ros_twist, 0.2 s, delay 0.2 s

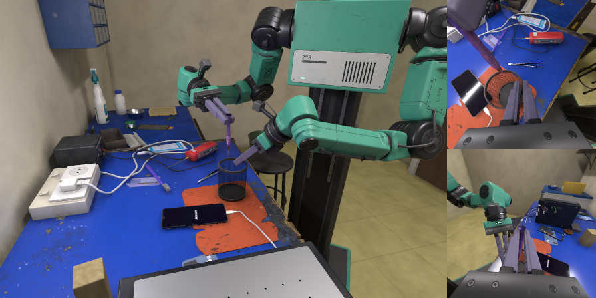R 288 -236 226, 52 80 -29, 83 -55 -4, 9. L 257 -209 96, -11 -67 -73, -99 15 0, 6. Camera 886 23 451, -82 -37 -43, -41 91 1

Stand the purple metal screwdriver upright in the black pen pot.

right_twist: {linear: {x: 0.003, y: 0.011, z: 0.000}, angular: {x: 0.00, y: -0.06, z: 0.04}}
right_gripper: {position: 0.000}
left_twist: {linear: {x: 0.000, y: 0.000, z: 0.000}, angular: {x: 0.00, y: 0.00, z: 0.00}}
left_gripper: {position: 0.000}
